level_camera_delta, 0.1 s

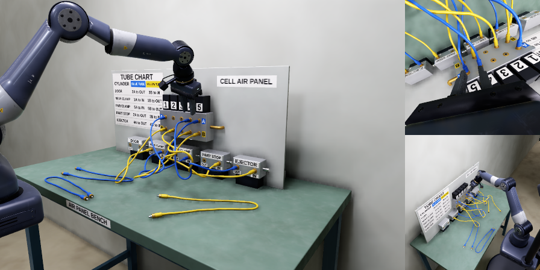R -52 124 1101, 8 88 47, -77 -24 59, 29. Base. Camera 390, 0 20 98, 100 1 0

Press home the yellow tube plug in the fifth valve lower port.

R521503485513501517500 B500500500
